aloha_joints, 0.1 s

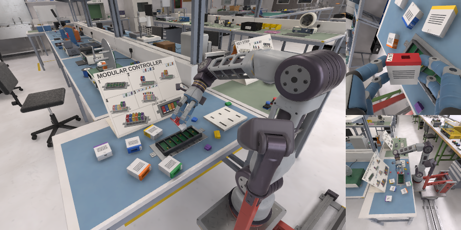R joints 7 -9 119 49 92 38, 608 153 110, -16 78 -61, 52 -46 -72, 51, tips 18 -33 146, 18 34 146, -18 34 146, -18 -33 146. Torso joints 111. Base. Camera 137 493 520, 69 -46 -55, -57 -82 -4
[0.124, -0.151, 2.077, 0.851, 1.600, 0.660, 0.41, 0.018, -0.033, 0.146, 0.018, 0.034, 0.146, -0.018, 0.034, 0.146, -0.018, -0.033, 0.146, 0.111, 0.000, 0.000, 0.000]

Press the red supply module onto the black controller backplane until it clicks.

[0.125, -0.158, 2.169, 1.010, 1.568, 0.213, 0.29, 0.018, -0.008, 0.138, 0.018, -0.003, 0.133, -0.018, -0.003, 0.133, -0.018, 0.003, 0.133, 0.111, 0.000, 0.000, 0.000]
